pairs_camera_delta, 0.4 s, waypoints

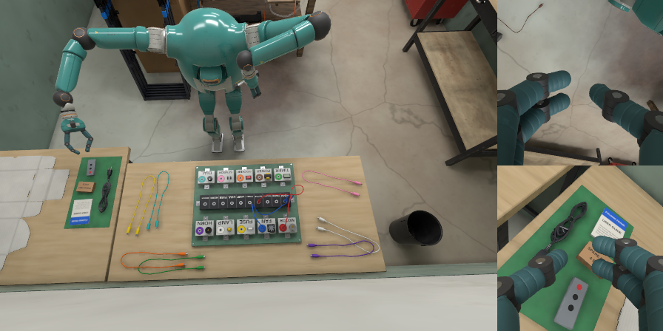R -776 -72 1097, 19 95 24, -75 30 -59, 21, tips 0 -20 146, 12 19 147, -12 18 146. L 25 -364 1153, 16 21 96, -45 -85 26, 16, tips 0 17 145, 12 -16 146, -12 -16 147. Base. Camera 1951, -1 -38 -93

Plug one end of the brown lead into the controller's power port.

R: position x=+0 y=+0 z=+0 grip=+1 thumb thumb_x=+0 thumb_y=+0 thumb_z=+0 index index_x=+0 index_y=+0 index_z=+0 middle middle_x=+0 middle_y=+0 middle_z=+0 | L: position x=+46 y=+145 z=+7 rotation rx=-14.6 ry=-7.6 rz=-3.3 grip=-1 thumb thumb_x=+0 thumb_y=+0 thumb_z=+0 index index_x=+0 index_y=+0 index_z=+0 middle middle_x=+0 middle_y=+0 middle_z=+0 | base forward=+0 left=+0 turn_left=+0.0
